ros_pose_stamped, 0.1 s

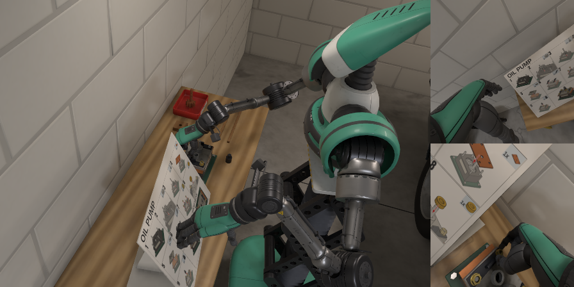R 488 -48 86, -1 0 -100, 98 21 -1, 3, tips 13 34 123, 16 60 124, 7 45 63, -10 43 56, -22 42 51. L 373 465 342, 0 0 -100, -100 0 0, 96, tips 15 12 123, 21 -106 124, 4 -106 125, -13 -107 122, -28 -104 102. Base. Camera 390 1023 1132, 0 -74 -67, -99 -9 11
right_pose: {position: {x: 0.4880, y: -0.0480, z: 0.0859}, orientation: {x: -0.628, y: -0.778, z: 0.002, w: 0.002}}
right_gripper: {position: 0.0030}
right_thumb: {thumb_x: 0.0130, thumb_y: 0.0344, thumb_z: 0.1235}
right_index: {index_x: 0.0162, index_y: 0.0600, index_z: 0.1242}
right_middle: {middle_x: 0.0067, middle_y: 0.0446, middle_z: 0.0628}
right_ring: {ring_x: -0.0098, ring_y: 0.0426, ring_z: 0.0564}
right_little: {little_x: -0.0219, little_y: 0.0421, little_z: 0.0512}
left_pose: {position: {x: 0.3726, y: 0.4654, z: 0.3420}, orientation: {x: -0.707, y: 0.707, z: 0.000, w: 0.001}}
left_gripper: {position: 0.0960}
left_thumb: {thumb_x: 0.0150, thumb_y: 0.0120, thumb_z: 0.1231}
left_index: {index_x: 0.0211, index_y: -0.1056, index_z: 0.1242}
left_middle: {middle_x: 0.0040, middle_y: -0.1062, middle_z: 0.1253}
left_ring: {ring_x: -0.0126, ring_y: -0.1069, ring_z: 0.1215}
left_little: {little_x: -0.0281, little_y: -0.1044, little_z: 0.1022}
base: {forward: 0.0000, left: 0.0000, turn_left: 0.000}

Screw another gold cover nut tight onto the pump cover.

right_pose: {position: {x: 0.4872, y: -0.0474, z: 0.0846}, orientation: {x: -0.510, y: -0.860, z: 0.002, w: 0.002}}
right_gripper: {position: 0.0034}
right_thumb: {thumb_x: 0.0138, thumb_y: 0.0351, thumb_z: 0.1233}
right_index: {index_x: 0.0161, index_y: 0.0610, index_z: 0.1242}
right_middle: {middle_x: 0.0067, middle_y: 0.0448, middle_z: 0.0635}
right_ring: {ring_x: -0.0099, ring_y: 0.0428, ring_z: 0.0562}
right_little: {little_x: -0.0215, little_y: 0.0421, little_z: 0.0511}
left_pose: {position: {x: 0.3730, y: 0.4655, z: 0.3419}, orientation: {x: -0.707, y: 0.707, z: 0.000, w: 0.001}}
base: {forward: 0.0000, left: -0.0001, turn_left: 0.000}
